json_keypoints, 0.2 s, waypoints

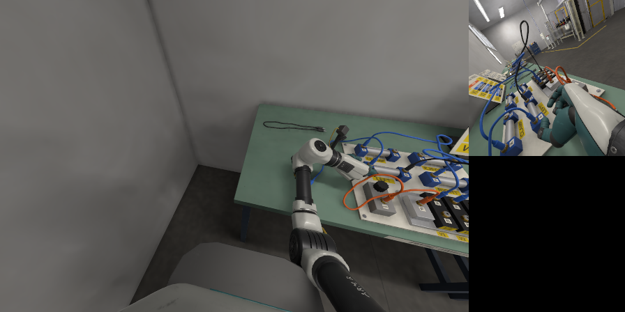R 542 -381 97, 59 -71 -40, -77 -64 0, 12, tips 17 28 107, 17 66 108, 6 43 74, -10 40 67, -21 39 60. Base. Head 12 48. Camera 89 13 575, 62 14 -77, 21 -98 -1
{"arm": {"points": [471.4, -296.1, 144.4, 554.0, -370.7, 96.8, 529.6, -391.0, 97.0], "thumb": [17.0, 27.9, 106.6], "index": [17.4, 65.8, 107.6], "middle": [6.4, 43.5, 74.3], "ring": [-9.8, 39.9, 66.6], "little": [-21.0, 38.8, 59.8]}, "base": [0.0, 0.0, 0.000], "head": [0.212, 0.834]}

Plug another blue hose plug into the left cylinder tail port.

{"arm": {"points": [478.6, -263.9, 168.9, 553.8, -343.5, 117.2, 527.4, -362.2, 117.8], "thumb": [17.2, 27.0, 106.5], "index": [17.2, 65.8, 107.6], "middle": [5.7, 43.4, 73.9], "ring": [-9.7, 39.7, 66.5], "little": [-20.8, 38.8, 59.9]}, "head": [0.210, 0.833]}
